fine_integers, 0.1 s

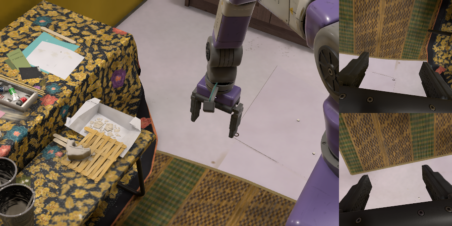R 426 52 69, 0 0 -100, 0 100 0, 94. L 336 491 112, 0 0 -100, 0 100 0, 94. Camera -596 128 1092, 64 33 -69, 50 -87 4
42608,5204,6914,1,31414,-2,9400,33600,49122,11197,-10,-31415,-10,9400

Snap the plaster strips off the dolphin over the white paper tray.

42609,5204,5014,1,31415,1,9400,33599,49123,9297,-11,-31417,-13,9400
